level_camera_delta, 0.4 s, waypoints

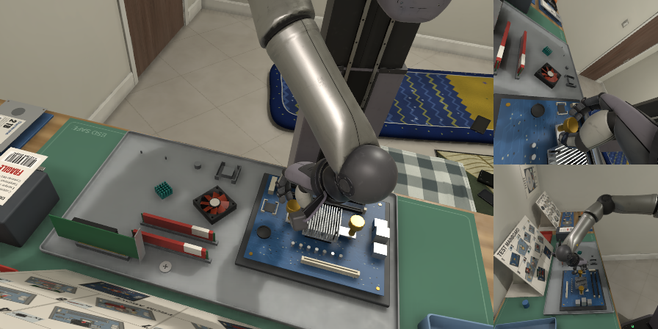R 106 491 372, -1 100 0, -43 0 90, 30, tips 12 18 105, 20 61 106, 5 60 105, -8 34 55. Base. Camera 1361, 4 73 69, 100 -6 0

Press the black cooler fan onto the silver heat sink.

R500500500500447500500t500500500i500500500m499500500r500500500 B500500500
